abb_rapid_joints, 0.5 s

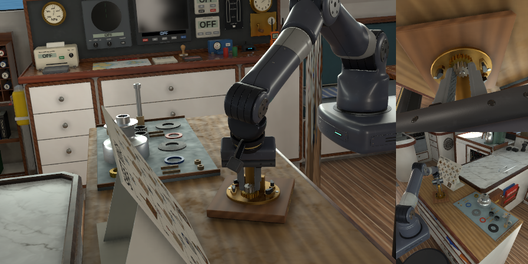R joints -41 70 43 -12 87 -29, 508 335 922, -12 -37 -92, 95 -30 0, 22. Torso joints 581. Base. Camera 790 1309 1368, -17 -94 -30, -98 19 -6
MoveAbsJ [-41.3,70.0,43.1,-11.5,86.6,-28.7], vmax, fine, tool0;
g_MoveTo 22.0;
Set_torso [581.0];
Set_base [0.0,0.0,0.0];

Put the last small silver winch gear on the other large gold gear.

MoveAbsJ [-41.3,70.1,43.1,-11.5,86.6,-28.8], vmax, fine, tool0;
g_MoveTo 34.1;
Set_base [0.0,0.2,0.0];
